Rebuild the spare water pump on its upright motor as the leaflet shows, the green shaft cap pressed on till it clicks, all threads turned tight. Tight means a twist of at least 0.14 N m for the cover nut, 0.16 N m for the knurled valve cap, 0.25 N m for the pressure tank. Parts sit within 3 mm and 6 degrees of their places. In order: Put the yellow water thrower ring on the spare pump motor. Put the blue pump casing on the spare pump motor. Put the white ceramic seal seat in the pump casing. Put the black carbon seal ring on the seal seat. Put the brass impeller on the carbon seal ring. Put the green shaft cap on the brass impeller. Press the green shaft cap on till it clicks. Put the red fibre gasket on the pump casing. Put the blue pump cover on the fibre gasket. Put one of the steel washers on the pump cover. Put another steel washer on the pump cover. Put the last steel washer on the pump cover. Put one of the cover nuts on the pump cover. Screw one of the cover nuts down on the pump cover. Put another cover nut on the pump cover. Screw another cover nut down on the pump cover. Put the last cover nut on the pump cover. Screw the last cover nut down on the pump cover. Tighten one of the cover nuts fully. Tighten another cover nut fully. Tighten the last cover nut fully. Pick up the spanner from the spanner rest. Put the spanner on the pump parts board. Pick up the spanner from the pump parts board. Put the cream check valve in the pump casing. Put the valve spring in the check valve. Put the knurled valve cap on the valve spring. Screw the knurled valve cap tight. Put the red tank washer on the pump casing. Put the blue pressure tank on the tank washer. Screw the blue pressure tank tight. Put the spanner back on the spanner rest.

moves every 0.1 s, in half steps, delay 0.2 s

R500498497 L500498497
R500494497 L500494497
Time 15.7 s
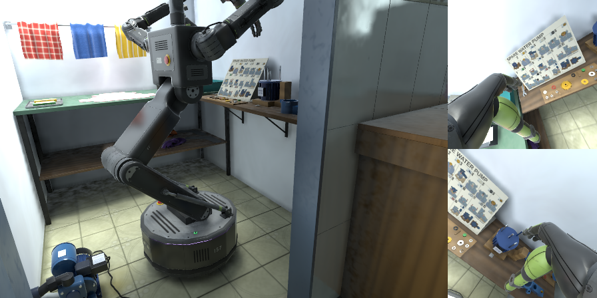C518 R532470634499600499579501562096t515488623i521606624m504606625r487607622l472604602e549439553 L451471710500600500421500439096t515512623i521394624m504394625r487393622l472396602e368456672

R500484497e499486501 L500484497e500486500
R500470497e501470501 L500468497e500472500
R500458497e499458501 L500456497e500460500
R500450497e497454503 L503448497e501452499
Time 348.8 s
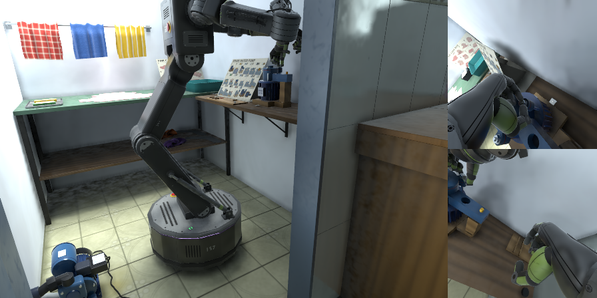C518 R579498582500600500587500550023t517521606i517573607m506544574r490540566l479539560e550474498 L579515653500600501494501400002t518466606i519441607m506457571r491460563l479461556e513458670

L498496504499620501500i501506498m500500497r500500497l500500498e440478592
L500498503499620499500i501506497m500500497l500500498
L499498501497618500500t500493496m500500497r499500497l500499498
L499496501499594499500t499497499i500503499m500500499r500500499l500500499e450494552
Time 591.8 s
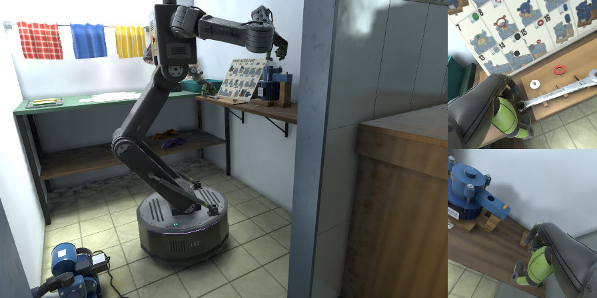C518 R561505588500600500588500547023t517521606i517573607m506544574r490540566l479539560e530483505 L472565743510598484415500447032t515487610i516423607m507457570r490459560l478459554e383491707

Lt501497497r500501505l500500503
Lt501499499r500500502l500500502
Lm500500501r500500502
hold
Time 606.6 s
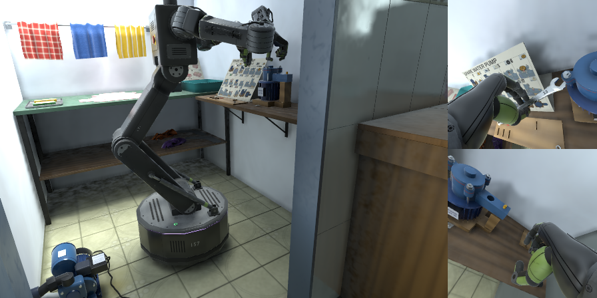C518 R561505588500600500588500547023t517521606i517573607m506544574r490540566l479539560e530483505 L534509678501600501447502415008t515465624i524441625m506442625r490457556l478458551e468472712

Le499444501
Le499438499
Le499442496
Le500442492
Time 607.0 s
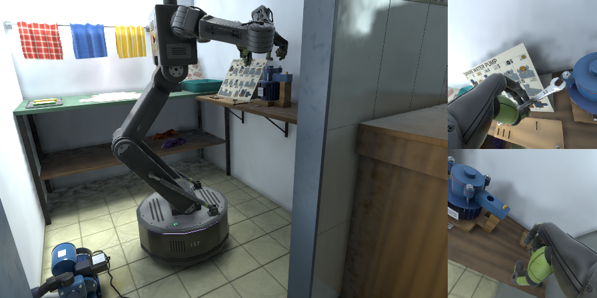C518 R561505588500600500588500547023t517521606i517573607m506544574r490540566l479539560e530483505 L534509678501600501447502415008t515465624i524441625m506442625r490457556l478458551e468459712

Le500458494
hold
L497496500
hold
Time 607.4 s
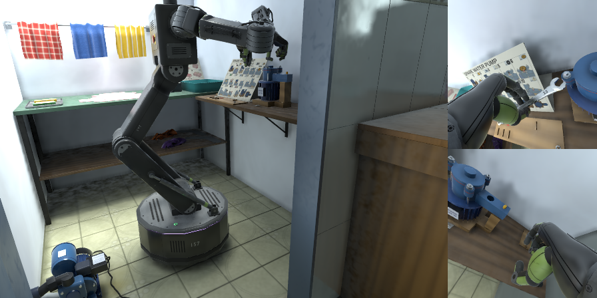C518 R561505588500600500588500547023t517521606i517573607m506544574r490540566l479539560e530482505 L534509678501600501447501415008t515465624i524441625m506442625r490457556l478458551e468450712

hold
L499498499
L503500500500498497500
L507504499500496497500
L509506498
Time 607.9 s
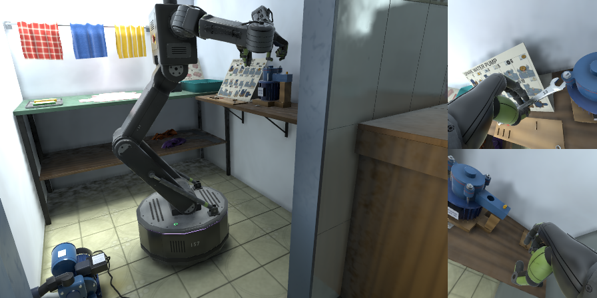C518 R561505588500600500588500547023t517521606i517573607m506544574r490540566l479539560e530483505 L534509678501600501447502415008t515465624i524441625m506442625r490457556l478458551e468451712

L509504498499498499500
L504502499
hold
hold
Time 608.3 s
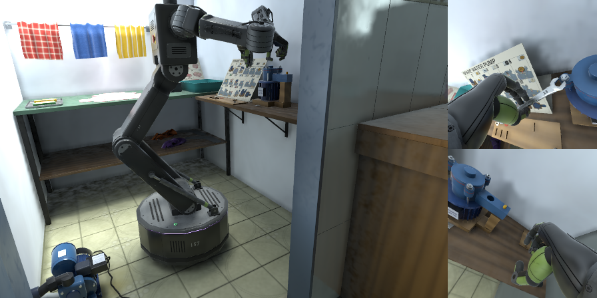C518 R561505588500600500588500547023t517521606i517573607m506544574r490540566l479539560e530483505 L537510677502600501449502414008t515465624i524441625m506442625r490457556l478458551e469452711

hold
L500498500
hold
L504500499
L504498499
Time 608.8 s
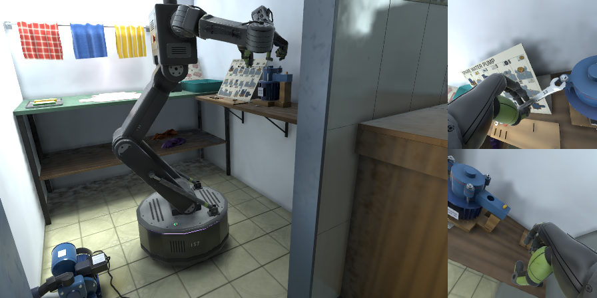C518 R561505588500600500588500547023t517521606i517573607m506544574r490540566l479539560e530483505 L537510677502600501449502414008t515465624i524441625m506442625r490457556l478458551e470452711

L506498497
L506496497501500499500
L506498497
L506498497
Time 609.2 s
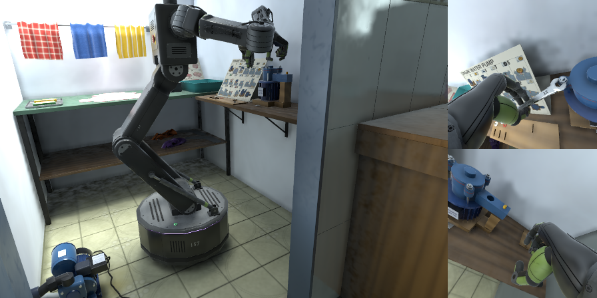C518 R561505588500600500588500547023t517521606i517573607m506544574r490540566l479539560e530483505 L538511677502600501449502414008t515465624i524441625m506442625r490457556l478458551e471452710

L506498497
L504496499
L501498499
hold
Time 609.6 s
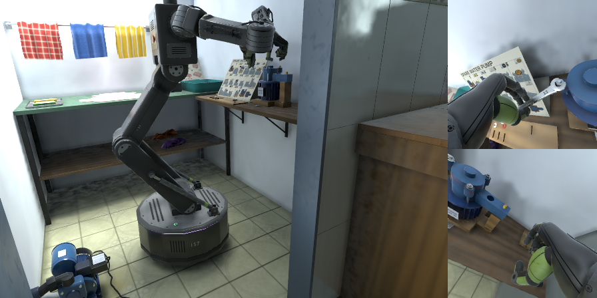C518 R561505588500600500588500547023t517521606i517573607m506544574r490540566l479539560e530483505 L540511677502600501449502414008t515465624i524441625m506442625r490457556l478458551e472452709

hold
hold
L499498501500504500500
L501498504500506500500e496494501
L503498506500508500500
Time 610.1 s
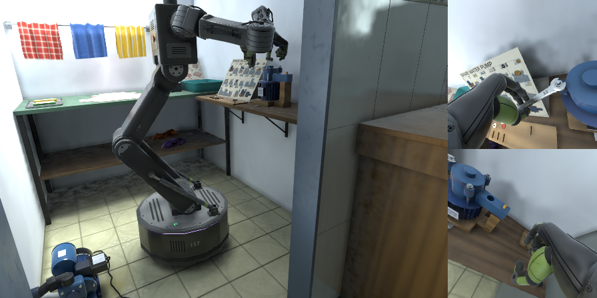C518 R561505588500600500588500547023t517521606i517573607m506544574r490540566l479539560e530483505 L541511676503600501448502414008t515465624i524441625m506442625r490457556l478458551e472452709

L501496504500508500500
L501496504500508500500
L501498504500506500500
L500498503
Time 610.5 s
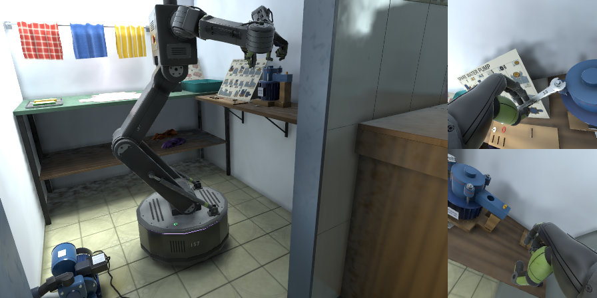C518 R561505588500600500588500547023t517521606i517573607m506544574r490540566l479539560e530483505 L541511677502600501444502417008t515465624i524441625m506442625r490457556l478458551e471451710

L499498501500502500500
hold
hold
L500498503499504499500
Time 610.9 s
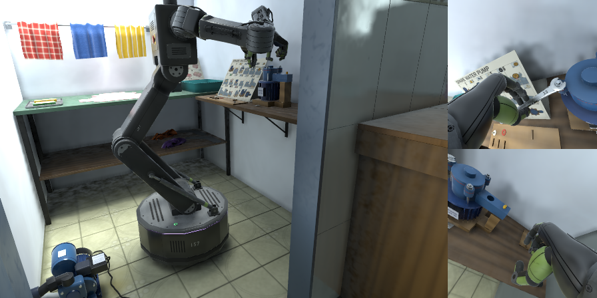C518 R561505588500600500588500547023t517521606i517573607m506544574r490540566l479539560e530483505 L542511678502600501441502419008t515465624i524442625m506442625r490457556l478458551e470451710

L501496504499508499500
L503496506500508500500
L503498506501508499500
L503498506501510499500
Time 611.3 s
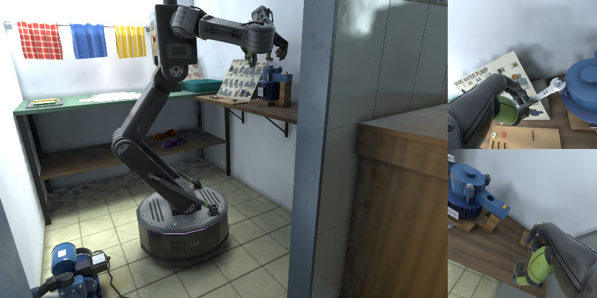C518 R561505588500600500588500547023t517521606i517573607m506544574r490540566l479539560e530483505 L542511679502600501438502422008t515465624i524442625m506442625r490457556l478458551e469452711

L503498506500510500500
hold
hold
hold
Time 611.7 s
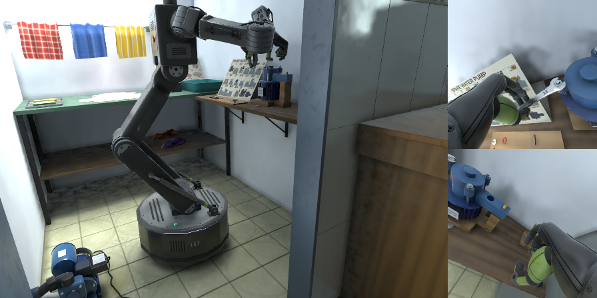C518 R561505588500600500588500547023t517521606i517573607m506544574r490540566l479539560e530483505 L543511680502600501433502425008t515465624i524442625m506442625r490457556l478458551e467452712

L500498503500504500500
L503498506500510500500
L505498509500514500500
L507496510499516499500
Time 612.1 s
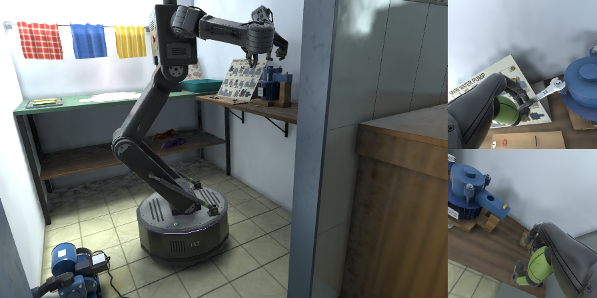C518 R561505588500600500588500547023t517521606i517573607m506544574r490540566l479539560e530483505 L543511680502600501431502428008t515465624i524442625m506442625r490457556l478458551e467452712

L508496509499518499500
L509498510501518499500
L509498510501518499500t501484495m500507497
L508498509500516500500
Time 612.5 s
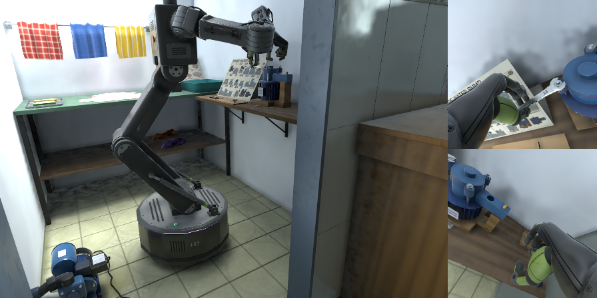C518 R561505588500600500588500547023t517521606i517573607m506544574r490540566l479539560e530483505 L545511682503600500422502437008t515465624i524442625m506442625r490457556l478458551e464453714

L504496504500510500500
hold
L499498501
hold
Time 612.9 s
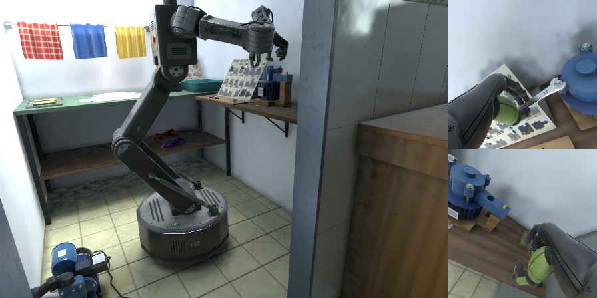C518 R561505588500600500588500547023t517521606i517573607m506544574r490540566l479539560e530483505 L547511683503600501417502444008t515466624i524442625m506443625r490457556l478458551e462453715

hold
L501498501500506500500e496492501
L504496504500510500500
L508496506499512499500
L509496508499516499500
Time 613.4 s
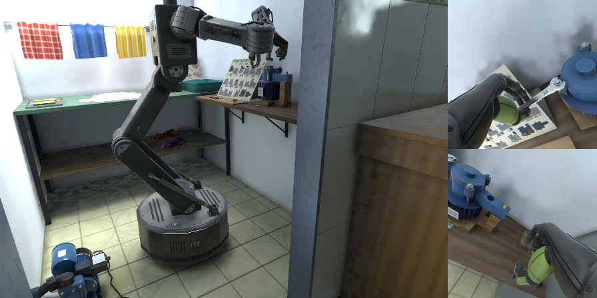C518 R561505588500600500588500547023t517521606i517573607m506544574r490540566l479539560e530483505 L547511684502600500415502448008t515466625i524442625m506443625r490457556l478458551e462453715

L509498508500518500500t501482494
L509496508500516500500
L507496505501510499500
hold
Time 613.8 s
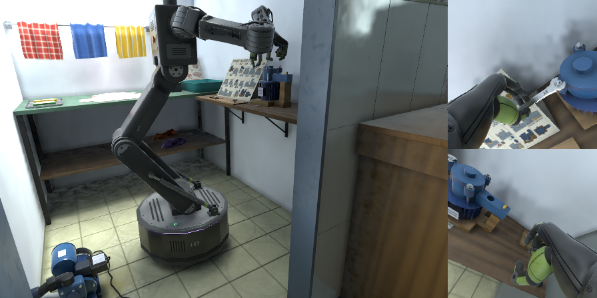C518 R561505588500600500588500547023t517521606i517573607m506544574r490540566l479539560e530483505 L549511685502600500410502457008t515466625i524442625m506443625r490457556l478458551e460453716

hold
L501498501499506499500
L505498503500510500500
L510498505500514500500
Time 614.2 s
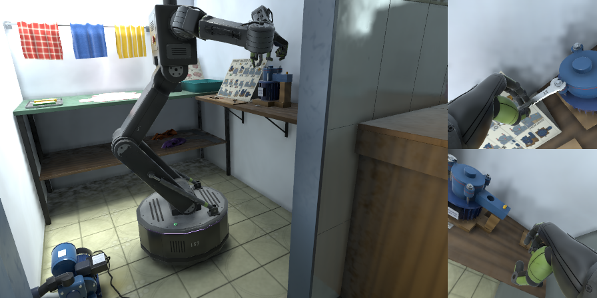C518 R561505588500600500588500547023t517521606i517573607m506544574r490540566l479539560e530483505 L550511685503600500408503460008t515466625i524442625m506443625r490457556l478458551e460454716

L511498506500518500500
L512496505499520499500
L514496506499520499500
L512496505500520500500
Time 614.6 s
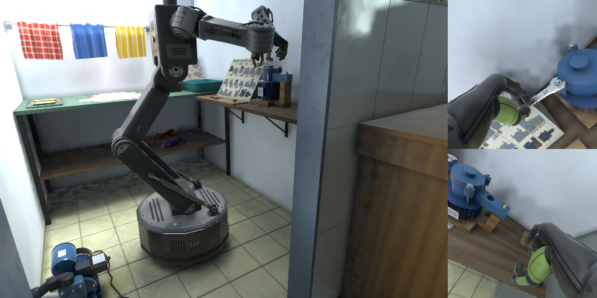C518 R561505588500600500588500547023t517521606i517573607m506544574r490540566l479539560e530483505 L553511686503600499404502473008t515466625i524442625m506443625r490457556l478458551e459454717

L512496505500518500500
L508498503500512500500
hold
hold
